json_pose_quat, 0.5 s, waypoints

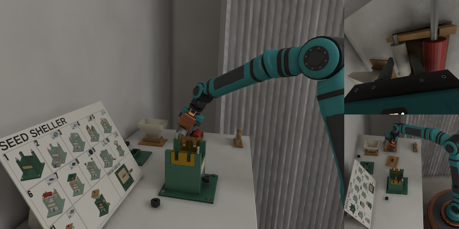R 557 -657 37, 40 -12 -91, -87 26 -42, 45. Camera 659 550 446, -4 -97 -25, -100 4 1
{"arm": {"position": [0.557, -0.657, 0.037], "rotation": [0.129, -0.583, 0.783, -0.173], "gripper": 0.045}}

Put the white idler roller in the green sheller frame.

{"arm": {"position": [0.558, -0.657, 0.037], "rotation": [0.130, -0.582, 0.783, -0.173], "gripper": 0.000}}
